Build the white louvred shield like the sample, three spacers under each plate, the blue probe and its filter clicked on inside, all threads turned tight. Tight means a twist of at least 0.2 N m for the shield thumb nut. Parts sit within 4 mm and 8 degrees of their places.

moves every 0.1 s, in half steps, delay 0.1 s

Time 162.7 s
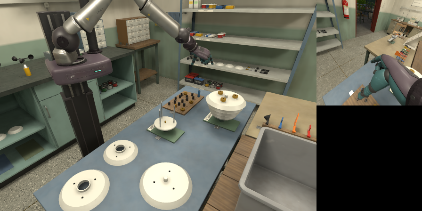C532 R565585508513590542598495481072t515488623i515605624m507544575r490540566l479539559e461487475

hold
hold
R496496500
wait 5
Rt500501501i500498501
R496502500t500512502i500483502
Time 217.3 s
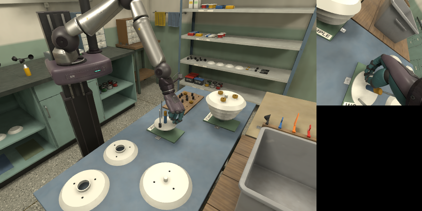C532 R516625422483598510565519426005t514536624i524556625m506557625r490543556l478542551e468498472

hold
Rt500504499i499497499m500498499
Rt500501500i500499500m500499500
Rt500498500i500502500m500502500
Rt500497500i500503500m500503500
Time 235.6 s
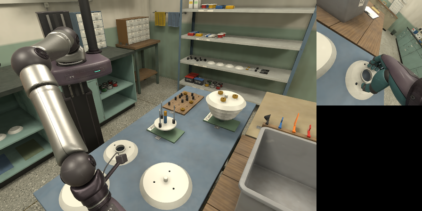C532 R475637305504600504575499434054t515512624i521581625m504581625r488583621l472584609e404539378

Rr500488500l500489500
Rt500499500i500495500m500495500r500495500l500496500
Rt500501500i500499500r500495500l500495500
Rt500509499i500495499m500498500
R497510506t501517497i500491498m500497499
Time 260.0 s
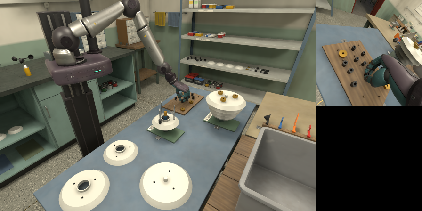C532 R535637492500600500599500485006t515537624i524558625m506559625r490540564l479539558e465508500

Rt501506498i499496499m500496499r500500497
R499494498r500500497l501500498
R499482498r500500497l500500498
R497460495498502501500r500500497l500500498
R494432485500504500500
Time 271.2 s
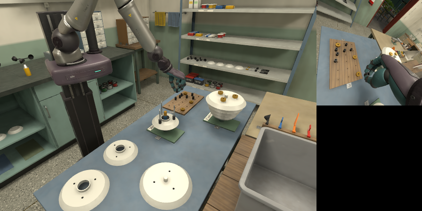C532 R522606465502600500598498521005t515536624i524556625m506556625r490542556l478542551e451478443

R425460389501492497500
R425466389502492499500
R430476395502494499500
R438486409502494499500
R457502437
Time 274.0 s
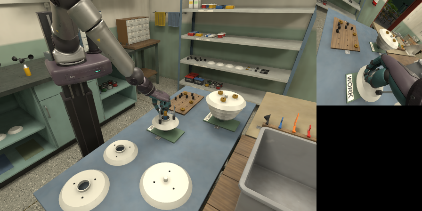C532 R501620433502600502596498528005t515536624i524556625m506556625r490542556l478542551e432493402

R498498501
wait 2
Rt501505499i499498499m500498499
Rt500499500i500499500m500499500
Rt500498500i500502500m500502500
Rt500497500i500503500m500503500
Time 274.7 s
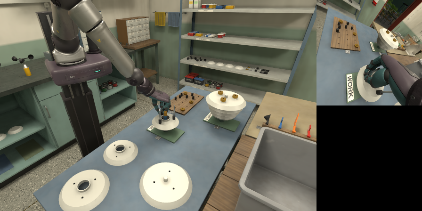C532 R501620433502600502596498528006t515535624i524557625m506556625r490542556l478542551e432494402

Rm500503500
hold
Ri500502500m500502500r500498503l500499501
Rm500502500r500498506l501498505
R498494501t500497500i500504500m500504500r500498506l500499504
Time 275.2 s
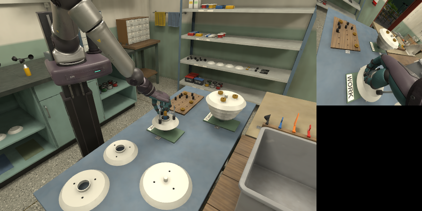C532 R501620433502600502596498528012t515533624i524560625m506560625r490542557l478542551e432494402

R498484501r500500503l501498504
R498464501r500500502l501498503
R496440500r500500502l501499503
R496422500r500500502
R497410499r500500502
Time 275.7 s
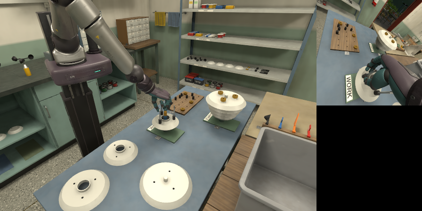C532 R501615433502600502596498528019t515530624i524564625m506564625r490540563l479538558e430490403

R497420499r500500502l500500501
R498438501
R498462501
R498480501
hold
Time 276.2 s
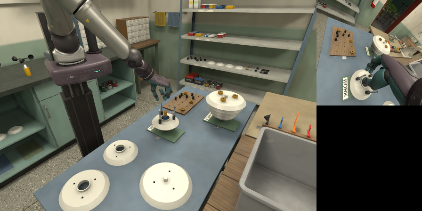C532 R501600433502600502596498528019t515530624i524564625m506564625r490540566l479539559e420482404

R496498500
hold
hold
Rt500499501i500502501
Rt500490502i500512503m500507502r500499505l501500502
Rt500476503i499524503m499521503r500501525l502497512
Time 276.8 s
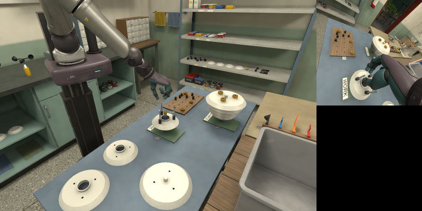C532 R501599433502600502596498528021t515529625i524565626m506564625r490540566l479539559e419481404

Rt500465499i498534499m498533501r497527550l499510538
Rt501469496i497528496m498533498r497560548l494543546
Ri498516496m498522497r497558527l491563528
Ri499506498m499510498r501534506l495550505
Rr501516498l499526493
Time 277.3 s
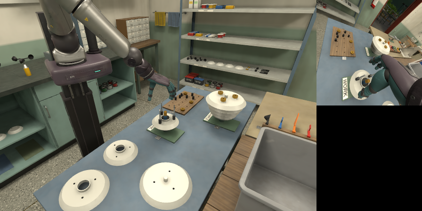C532 R501599433502600502596498528096t515489623i521602625m504605626r487596624l472588609e419481404

Rl500510495
hold
hold
R494488497t500517501i500488501m500488500r500489500l500490505
R488478491500502500500l500490505
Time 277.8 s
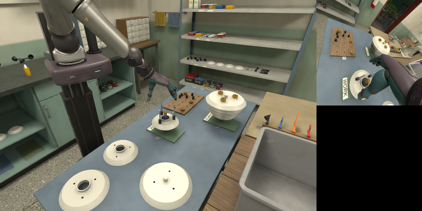C532 R501599433502600502596498528096t516488623i521605624m504606625r488606622l472603603e419481404

R467474471500510500500t499515501i500488500m500488500r500489500l500490504
R444478451500516500500i500489500m500488500r500489500l501489502
R421494430501524502500t500507500i500489500m500488500r500489500
R409512418501526502500t500506500i500499500m500501500r500495500l500499501
R406528413503528501500t501511499i500499500m500502500r500497500l499500500
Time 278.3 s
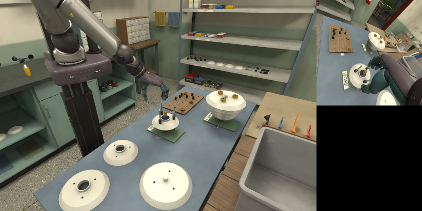C532 R491596424502600502598498518060t515509624i521584626m504585625r488586622l473585609e409478404

R406538413503528501500t500499500i500499500m500499500r500497500l500498500
R406546416503528501500t500502500i500495500m500494500
R408554417501528502500t500497500i500497500
R410562420501526502500t500502500i500499500m500501500
R414568422501526502500t500499500m500499500
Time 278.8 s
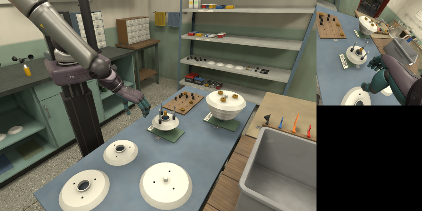C532 R472605406502600504600498498055t515513624i521582626m504583625r488583622l473584609e393482398

R419578427501524502500
R427586433501522502500
R440592447501518502500m500499500
R457590460501514502500
R474574478
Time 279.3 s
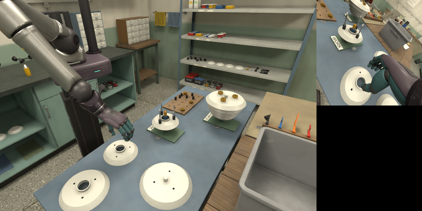C532 R456625391501600505598500481055t515512624i521582626m504582625r488583622l473584609e383497388

R488554491
R495528499
hold
R498502501
hold
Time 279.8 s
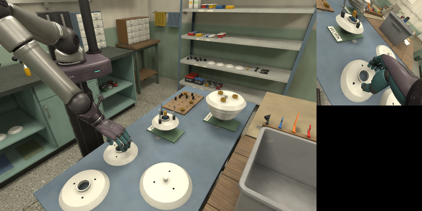C532 R454632389501600505598500479055t515512624i521582626m504582625r488583622l473584609e384503385

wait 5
R501498502
hold
R502498503
R501498502
hold
hold
R499506503499502498500
R498514504
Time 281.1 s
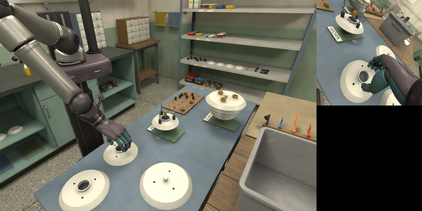C532 R455632389501600505598500479055t515512624i521582626m504582625r488583622l473584609e385503385

R498526504
R499534503
R499532503
R499526503
R498514501
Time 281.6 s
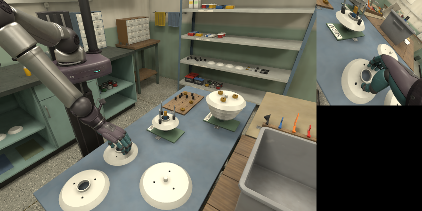C532 R455637390502600505598499479055t515512624i521582626m504582625r488583622l473584609e386507383

Rt500506500i500494500m500495500r500494500l500494500
Rt500512500i500488500m500489500r500488500l500488500
Ri500489500r500489500l500489500
Ri500494500m500494501l500496500
Rt500505500i500500499m500496501l500498500
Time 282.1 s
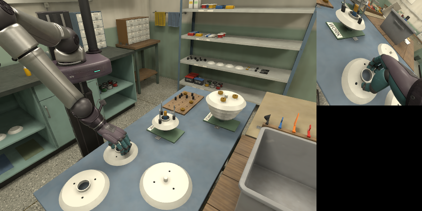C532 R455637389501600504598500479044t515515625i521573626m504574625r488572622l472574609e387507383

R497512502502500499500t500501499i500497499m500500501r500496500l500496500
Rt500509499i500493499m500499500
Rt501517497i500490498m500497499
Rt501523496i499489498m500496499
Rt501521496m500495499
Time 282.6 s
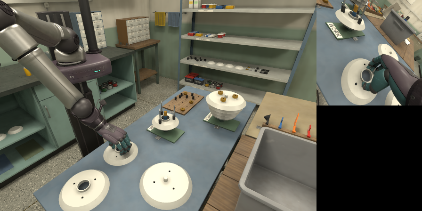C532 R455638389502600505598499479041t515516624i521571625m504573625r488567622l472569609e387508383

Rt501521496i499488497m500494499l500499500
Rt502521496i500487497r500499500
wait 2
R497498502
R497482502
R500448504500502500500
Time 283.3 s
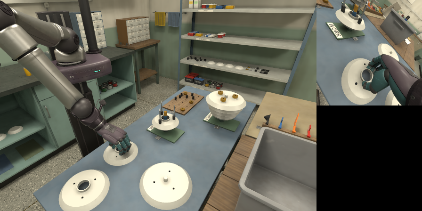C532 R455638389501600505598500479039t515518624i522572625m504571624r488566622l472568609e387508383

R507412508
R519384517500506500500t501517497i499488498m500497500
R530376524500508500500t501520496i499487497m500496499
R548376535500512500500i499486497
R561382541500514500500t502520496
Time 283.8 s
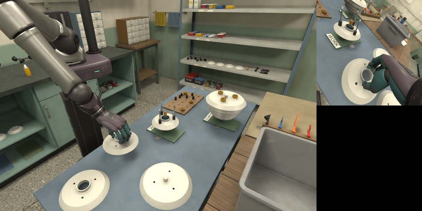C532 R458618392502600505597500475039t515518624i521572626m504572625r488566622l472568609e388487394

R574394552500518500500m500495499
R584404558500520500500
R592420565500522500500
R596432567500524500500
R598448571500526500500e610452628
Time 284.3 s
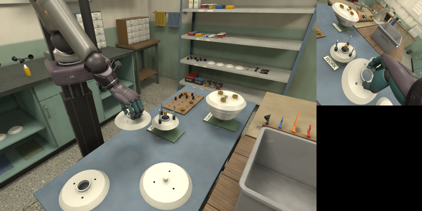C532 R475597403502600505592500462039t515518624i521572626m504572625r488566622l472568609e409466418

R599458568499526498500e601468624
R599474568499524498500e599484616
R599488568500524500500e598500614
R591508566500522500500e597514601
R576530556500518500500
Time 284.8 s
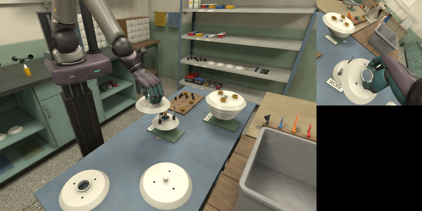C532 R494591415503600504585500447039t515518624i521572626m504572625r488566622l472568609e426463438

R551546540499514498500
R526548522t502517497i499487497m500496499
R508538509t502514498i499489498m500497499
hold
Rt501514498
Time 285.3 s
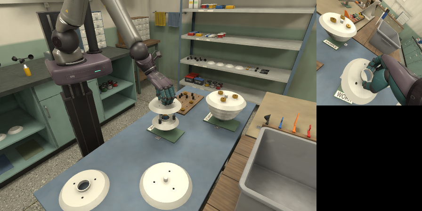C532 R505599423503600504579500439039t515518624i521572626m504572625r488566622l472568609e441469445

hold
hold
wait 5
R495500499
hold
hold
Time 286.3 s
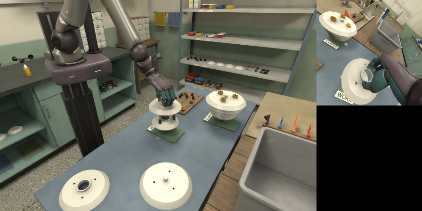C532 R505600423504600504579499439039t515518624i521572626m504572625r488566622l472568609e441469445

hold
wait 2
R498500501500498500500
R500504500500496500500
R500508500
R498510501
